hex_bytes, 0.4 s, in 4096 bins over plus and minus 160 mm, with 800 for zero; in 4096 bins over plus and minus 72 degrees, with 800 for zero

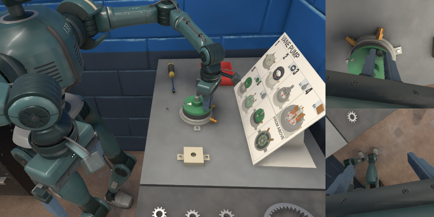R -180 391 235, 0 100 0, -37 0 -93, 110. L 136 554 643, 0 100 -1, -53 -1 -85, 18. Base. Camera 636, -4 66 75, 100 6 0

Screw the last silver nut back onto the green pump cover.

80080080080080080000078580B5E3802804727D54800800800
